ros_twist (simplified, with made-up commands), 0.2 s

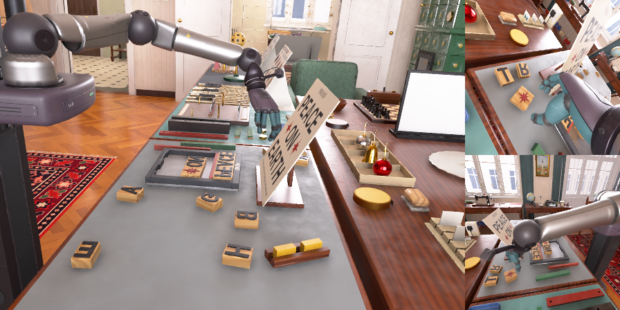R 645 224 78, -1 -1 -100, 50 -86 0, 59, tips 15 10 125, 24 84 126, 6 84 126, -10 40 66, -22 39 60. Base. Camera 579 -901 434, -3 93 -36, 100 5 5

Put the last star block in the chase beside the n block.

twist: {linear: {x: 0.040, y: 0.009, z: -0.084}, angular: {x: 0.00, y: -0.02, z: -0.22}}
gripper: {position: 0.059}
thumb: {thumb_x: 0.000, thumb_y: 0.000, thumb_z: 0.000}
index: {index_x: 0.000, index_y: 0.000, index_z: 0.000}
middle: {middle_x: 0.000, middle_y: 0.000, middle_z: 0.000}
ring: {ring_x: 0.000, ring_y: 0.000, ring_z: 0.000}
little: {little_x: 0.000, little_y: 0.000, little_z: 0.000}
cmd_vel: {linear: {x: 0.000, y: 0.000}, angular: {z: 0.00}}
